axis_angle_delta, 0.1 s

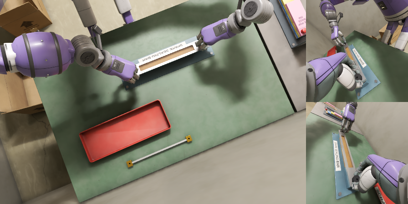R 439 -13 69, 0 -1 -100, 65 76 -1, 20, tips 15 29 124, 21 63 125, 4 65 125, -12 60 122. L 440 306 70, 0 1 -100, 8 100 1, 20, tips 16 -29 124, 21 -63 125, 4 -64 125, -12 -59 122. Base. Camera 649 -2 933, -8 4 -100, 38 92 1

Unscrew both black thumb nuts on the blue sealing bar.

right position: 0.0 0.0 0.0; rotation: 0.02 0.01 1.00 16.1; gripper: 0.5; thumb: 0.0 1.4 -0.4; index: -0.1 -0.8 -0.2; middle: 0.0 -0.5 -0.2; ring: 0.0 0.1 0.0
left position: 0.2 -0.1 0.0; rotation: -0.02 -0.01 1.00 16.1; gripper: 0.5; thumb: 0.1 -1.5 -0.4; index: -0.1 0.9 -0.3; middle: 0.0 0.3 -0.1; ring: 0.0 -0.1 0.0
base: 0.0 0.0 0.0
